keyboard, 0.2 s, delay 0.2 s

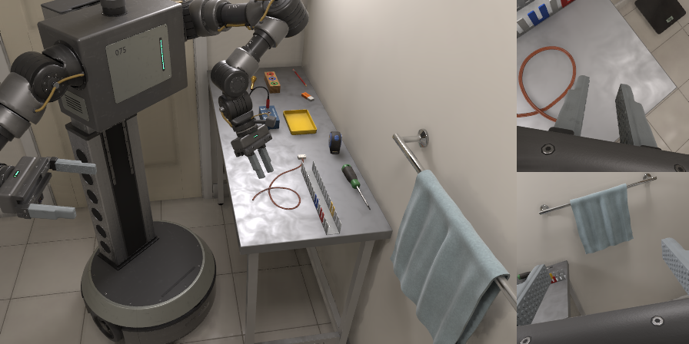R -308 550 627, 100 7 -2, -2 1 -100, 110. L 45 797 1008, 42 83 -36, -64 -1 -77, 28. Camera 1742, 2 62 78, 100 -3 0

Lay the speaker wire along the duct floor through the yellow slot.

L> d20 f21 i1 q7 j1
